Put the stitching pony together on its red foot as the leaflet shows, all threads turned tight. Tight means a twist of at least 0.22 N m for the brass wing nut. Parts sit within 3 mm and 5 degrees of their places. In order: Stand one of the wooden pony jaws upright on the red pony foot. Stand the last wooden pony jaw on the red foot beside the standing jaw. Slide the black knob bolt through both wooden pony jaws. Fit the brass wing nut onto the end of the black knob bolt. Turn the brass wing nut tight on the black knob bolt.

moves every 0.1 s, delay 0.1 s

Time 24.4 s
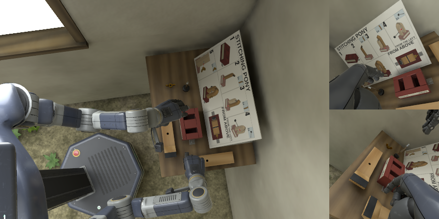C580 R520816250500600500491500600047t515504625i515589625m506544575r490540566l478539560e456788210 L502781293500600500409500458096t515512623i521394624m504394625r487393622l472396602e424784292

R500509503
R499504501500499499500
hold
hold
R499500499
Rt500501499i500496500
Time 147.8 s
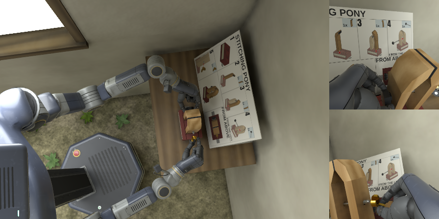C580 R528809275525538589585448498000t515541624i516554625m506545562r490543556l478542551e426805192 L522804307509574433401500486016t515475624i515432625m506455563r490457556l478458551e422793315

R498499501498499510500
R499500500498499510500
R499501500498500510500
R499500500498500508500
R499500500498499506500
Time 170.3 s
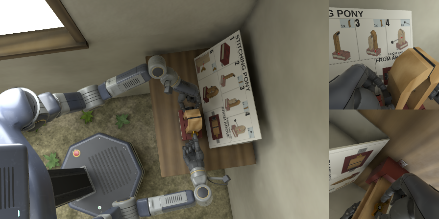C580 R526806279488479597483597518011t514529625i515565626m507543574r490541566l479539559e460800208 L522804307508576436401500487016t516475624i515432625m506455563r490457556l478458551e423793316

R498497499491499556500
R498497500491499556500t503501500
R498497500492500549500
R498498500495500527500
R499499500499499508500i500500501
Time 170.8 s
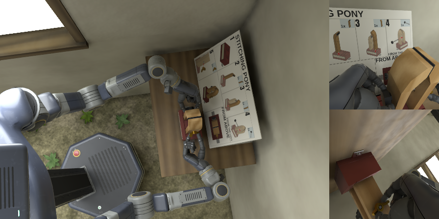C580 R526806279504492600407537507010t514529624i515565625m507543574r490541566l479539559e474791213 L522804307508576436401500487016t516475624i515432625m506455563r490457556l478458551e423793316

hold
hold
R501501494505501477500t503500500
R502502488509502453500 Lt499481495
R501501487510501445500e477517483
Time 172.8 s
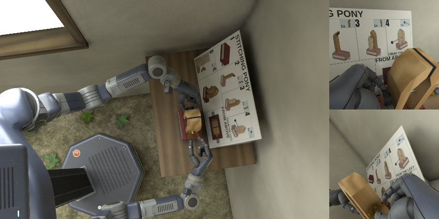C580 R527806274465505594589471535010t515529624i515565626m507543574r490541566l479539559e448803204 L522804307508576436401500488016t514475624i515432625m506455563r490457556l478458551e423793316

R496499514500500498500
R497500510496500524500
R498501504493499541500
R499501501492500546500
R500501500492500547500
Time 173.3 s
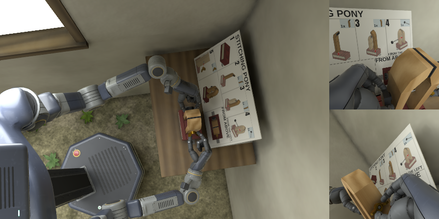C580 R527806279465505594590473535010t514529624i515565626m507543574r490541566l479539559e447804204 L522804307508576436401500488016t515475624i515432625m506455563r490457556l478458551e423793316

R499501499492500547500
R499501500492500546500
R499501500492500547500t502500500
R498501500492499550500i499499499
R498500500491499552500
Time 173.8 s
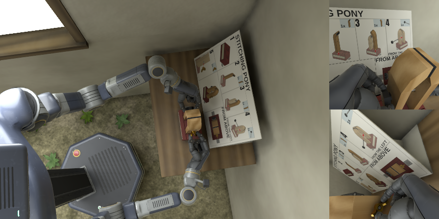C580 R527806279469487594575557533011t514528624i515565626m507543574r490541566l479539559e446804202 L522804307508576436401500488016t515475624i515432625m506455563r490457556l478458551e423793316

R498500499490500554500
R498500499490500556500t503501501
R497499500491499556500
R497499500491499556500
R497498500491499556500t503502500
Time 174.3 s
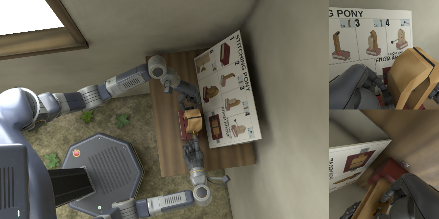C580 R526806279488479597487597520011t514528625i515565625m507543574r490541566l479539559e459800207 L522804307508576436401500487016t516475624i515432625m506455563r490457556l478458551e423793316

R498497499491500556500
R498497499491500556500
R498497500492499552500t503502499
R499498500495499532500
R499499500499500511500
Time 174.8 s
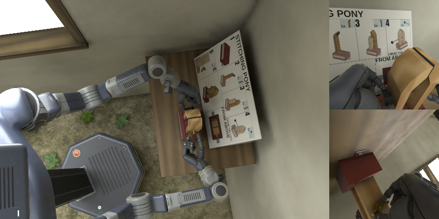C580 R526806279504492600408539507010t515529625i515564625m507543574r490541566l479539559e474792212 L522804307508576436401500487016t516475624i515432625m506455563r490457556l478458551e423793316

hold
Ri500500501
R500500499501500497500t503500500
R501501494504500477500t502500500
R502501488507501456500
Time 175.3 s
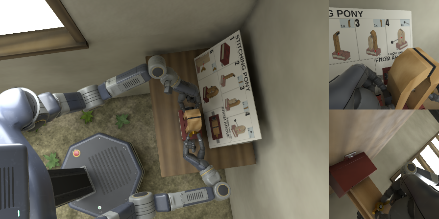C580 R526806279505493600406532507009t515530624i515565626m507543574r490541566l479539559e475791213 L522804307508576436401500488016t516475624i515432625m506455563r490457556l478458551e423793316

R502500487509501447500
R502499490510500445500t499500500
R501500495509500445500t498500500
R501500499509500446500
R501499501509500446500
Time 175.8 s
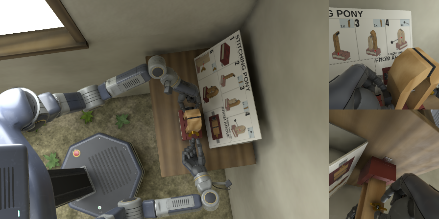C580 R527806274493480598462591516010t517529624i515565626m507543574r490541566l479539559e462799207 L522804307508576436401500488016t515475624i515432625m506455563r490457556l478458551e423793316

R501498501510500445500
R500498500510500445500
R500498500509501446500
R500498500509501449500
R500498499508500451500
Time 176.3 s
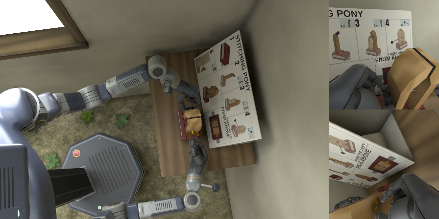C580 R527806274472483595559575530010t515529624i515565626m507543574r490541566l479539559e447804202 L522804307508576436401500488016t515475624i515432625m506455563r490457556l478458551e423793316

R500498499508501452500
R500498500508501452500
R499498500508500452500
R498498501508500451500
R497498504507501456500
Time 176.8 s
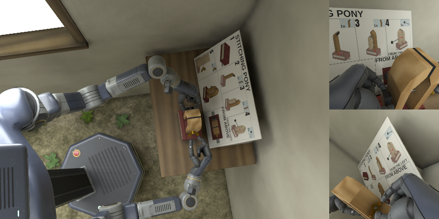C580 R527805274465503594592484535010t515529624i515565626m507543574r490541566l479539559e446804203 L522804307508576436401500488016t515475624i515432625m506455563r490457556l478458551e423793316

R497498510504501475500
R497499514501500498500
R497500510496499523500
R498501504493499540500
R499501501492500546500
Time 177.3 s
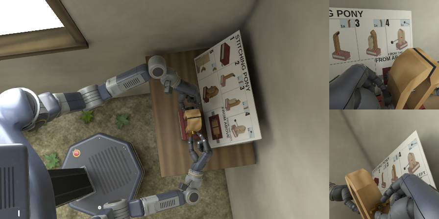C580 R527805279467509594582454533010t515529624i515565626m507543574r490541566l479539559e448803205 L522804307508576436401500488016t515475624i515432625m506455563r490457556l478458551e423793316

R499501500492500546500t501500500i500500499
R499501500492500546500
R499501500492500546500
R499501499492500547500
R498501499492500550500t502500500
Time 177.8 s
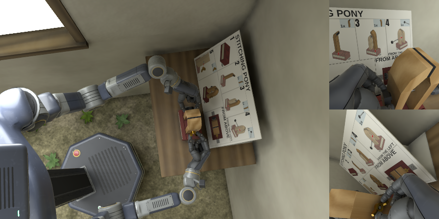C580 R526806279467490594583545534010t514528624i515564625m507543574r490541566l479539559e445804202 L522804307508576436401500488016t515475624i515432625m506455563r490457556l478458551e423793316

R498500500491500554500
R498500500491500555500i499500500
R497500499491500555500t502501500
R497499499491499555500
R497498500491499555500t503501500
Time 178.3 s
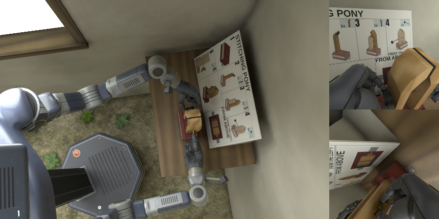C580 R526806279485479596504597522011t514528624i515565625m507543574r490541566l479539559e456801206 L522804307508576436401500488016t516475624i515432625m506455563r490457556l478458551e423793316

R498498500491500555500
R498498499491500555500
R498497500491499556500
R499497500493499551500 Lt499481494
R499498500496500530500
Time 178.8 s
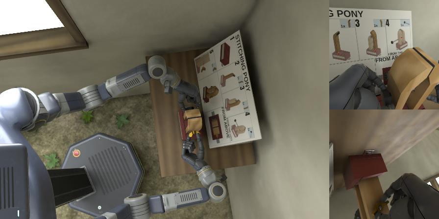C580 R526806279503489599416554509011t514529624i515565625m507543574r490541566l479539559e472793212 L522804307508576436401500487016t516475624i515432625m506455563r490457556l478458551e423793316

hold
Rt503501500
R499499500
R500499499501500495500t503501500
R501500493504500474500
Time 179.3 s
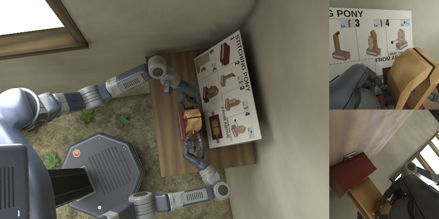C580 R526806279505493600405530507011t515529624i515565625m507543574r490541566l479539559e474791213 L522804307508576436401500488016t516475624i515432625m506455563r490457556l478458551e423793316

R502501488508501454500e484514485
R502501488509500446500
R502500491509500445500t498500500
R502500496509500445500
R501500499509500445500
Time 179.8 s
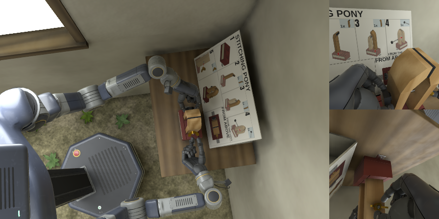C580 R527806274495481598455588515010t517529624i515565625m507543574r490541566l479539559e465798207 L522804307508576436401500488016t515475624i515432625m506455563r490457556l478458551e423793316

R500499500509500445500
R500498500509500444500
R501498500510500444500
R501498500510500446500
R500498500508500448500
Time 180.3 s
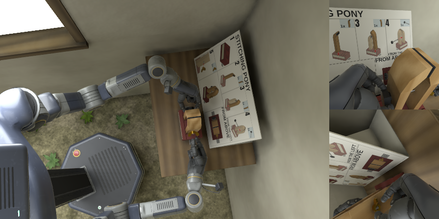C580 R527806274476482595546585528010t515529624i515565625m507543574r490541566l479539559e449803202 L522804307508576436401500488016t515475624i515432625m506455563r490457556l478458551e423793316

R500498500508500450500
R500498500508500452500
R499498499508501454500
R498498500508501453500
R498498501508500451500
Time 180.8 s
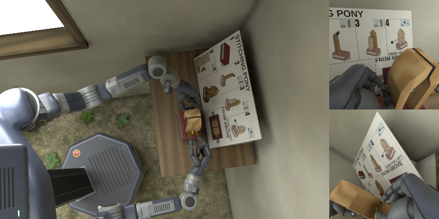C580 R528805274465500594594498535010t515529624i515565625m507543574r490541566l479539559e445804201 L522804307508576436401500488016t515475624i515432625m506455563r490457556l478458551e423793316

R498497504507500456500
R497498510504500474500
R496500514500500498500
R497501510496500523500
R498501504493500541500
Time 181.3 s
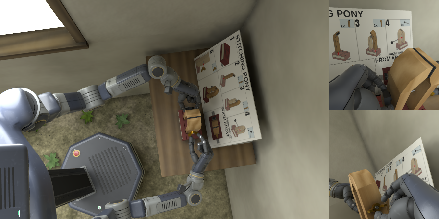C580 R527805277469512594576444532010t515529624i515565625m507543574r490541566l479539559e450803205 L522804307508576436401500488016t515475624i515432625m506455563r490457556l478458551e423793316

R499500501492500547500
R499501500492500547500
R499501500492500546500t501500500 Lt501482495i503520494
R499501500492501546500
R498501500492501547500
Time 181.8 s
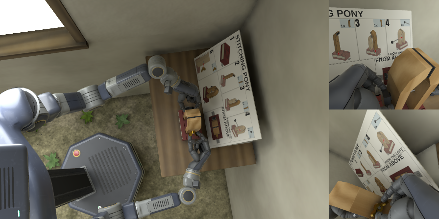C580 R527806279466495594590526535010t514529624i515565625m507543574r490541566l479539559e445804201 L522804307508576436401500488016t515475624i515432625m506455563r490457556l478458551e423793316

R498500500492500550500t502500500i500500501
R498500500492500553500
R498500500491500554500
R498500500491500555500t503501500
R498499500491500556500
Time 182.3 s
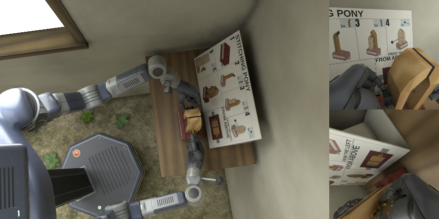C580 R526806279480481596528593525011t514528624i515565626m507543574r490541566l479539559e453802204 L522804307508576436401500488016t515475624i515432625m506455563r490457556l478458551e423793316

R497498500491500556500i500499499
R498498500492500556500
R498497500492500556500t504501500
R498497500491499556500t504501500
R498497500492499552500
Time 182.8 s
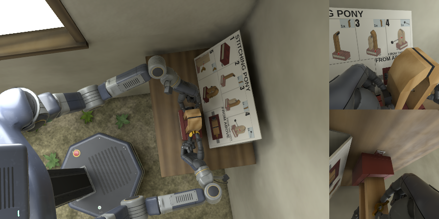C580 R526806279501485599431572511010t514529624i515564625m507543574r490541566l479539559e468796209 L522804307508576436401500487016t516475624i515432625m506455563r490457556l478458551e423793316

R499497500496500533500t504501500i499501500
R499498501499500512500
Rt504501500
hold
R500500499501500496500 Lt500478493i504523492
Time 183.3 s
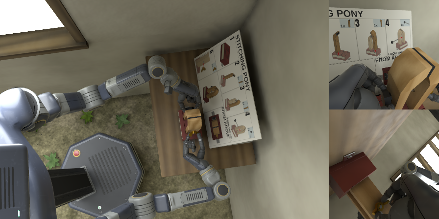C580 R526806279506494600405530507010t515529624i515565625m507543574r490541566l479539559e474791212 L522804307508576436401500488016t516475624i515432625m506455563r490457556l478458551e423793316

R501501493504500476500 Lt502469489i506531488
R502501488508500455500 Lt502468488i506532487
R502501488509500446500t501500500 Lt502467488i506532487
R502500490509500445500t498500500
R501500495510500445500t497499500
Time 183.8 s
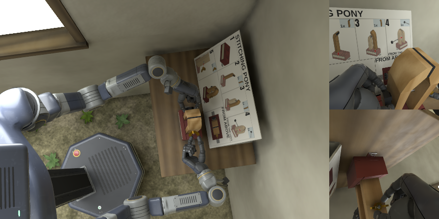C580 R527806275499484599436576512010t518529624i515565625m507543574r490541566l479539559e468796208 L522804307508576436401500488016t516475624i515433625m506455563r490457556l478458551e423793316

R501500499510500445500
R501499500509500444500
R501498500509500444500
R500498500509500445500
R500498500509500445500
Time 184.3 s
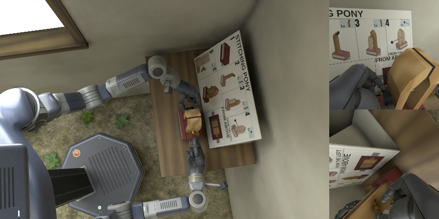C580 R527806274478481596535590526010t515529624i515565625m507543574r490541566l479539559e452803203 L522804307508576436401500488016t515475624i515433625m506455563r490457556l478458551e423793316

R500498500509500448500
R500498500509500451500
R500498499508501452500
R499499499508501453500
R499498500508500452500
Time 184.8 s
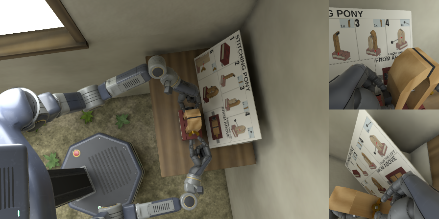C580 R527805274465496594592517535010t515529624i515565625m507543574r490541566l479539559e444804201 L522804307508576436401500488016t515475624i515433625m506455563r490457556l478458551e423793316

R499497501508500451500
R498497504507500454500
R497498510505501472500
R496499514501500496500
R496501511496500522500
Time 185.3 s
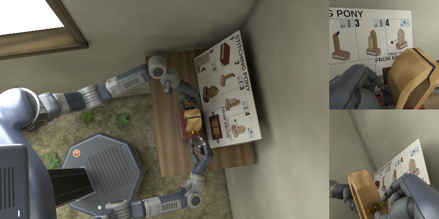C580 R527805276469512594576443532010t515529624i515565625m507543574r490541566l479539559e451803205 L522804307508576436401500488016t515475624i515433625m506455563r490457556l478458551e423793316

R498502505493500541500
R499501501492500547500
R499501499492500546500
R499501500492500545500
R499501500492500546500t501501500i500499500
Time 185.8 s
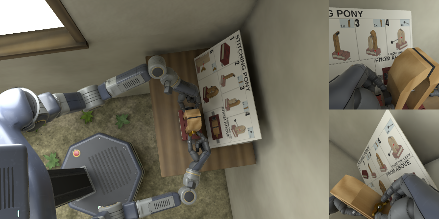C580 R526806279465499594593506535011t514528624i515565625m507543574r490541566l479539559e445804202 L522804307508576436401500488016t515475624i515433625m506455563r490457556l478458551e423793316

R499501500493500547500
R498501500492500550500t502501500
R498500499491500552500
R498500499491500552500
R498499500492500550500t503502500
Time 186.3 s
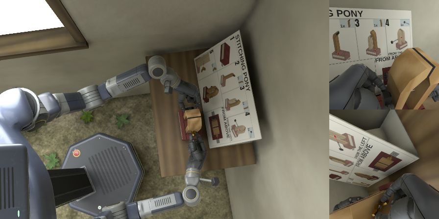C580 R526806279475482595549582528011t514528624i515565625m507543574r490541566l479539559e450803203 L522804307508576436401500488016t515475624i515433625m506455563r490457556l478458551e423793316

R498499500493500545500 L499499500
R498499500493500540500t504502500e526491505
R498498500494499538500t505502500
R499498500495499537500t506503500
R499498500495500536500
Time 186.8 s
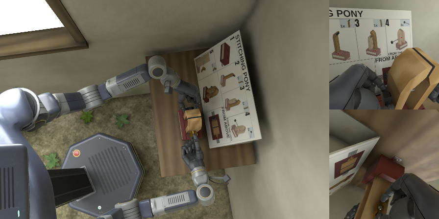C580 R526806279492480598471594516011t512528624i515565626m507543574r490541566l479539559e462799206 L522804307508576436401500488016t515475624i515433625m506455563r490457556l478458551e423793316

R499498500495500534500t507503500
R499498500495500532500t509503500
R499497501495500531500
R499498501496500529500t510503499
R499498501497500526500t511503499
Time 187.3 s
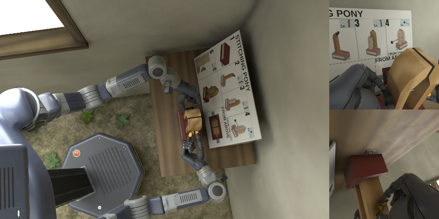C580 R526806279501487599424565509011t511528624i516566626m507543574r490541566l479539559e471794209 L522804307508576436401500488016t516474624i515433625m506455563r490457556l478458551e423793316

R499498501497500522500t512503499i499498499
R500498501498500517500t513503499i498497499
Rt514503500
Rt515503500
Rt516503500
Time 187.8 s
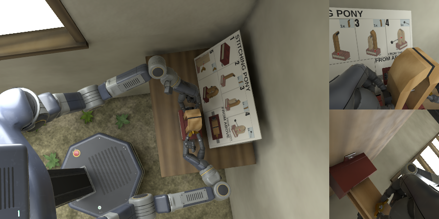C580 R526806279505495600405531506011t511528624i515566625m507543574r490541566l479539559e475791211 L522804307508576436401500488016t516474624i515433625m506455563r490457556l478458551e423793316

Rt517504500
R500499500502501500500t518495500i498506500 Lt500481494i503519494
R500499500502501498500t519484500i498516500 Lt500498500i500502500
R501499500503501494500t519478499i497522499 Lt500501500i500499500
R501500499504500489500t518478498i497524498 Lt500503500i500498500
R500499496504500485500t497491499i500510499 L499499501t500503500i500497500
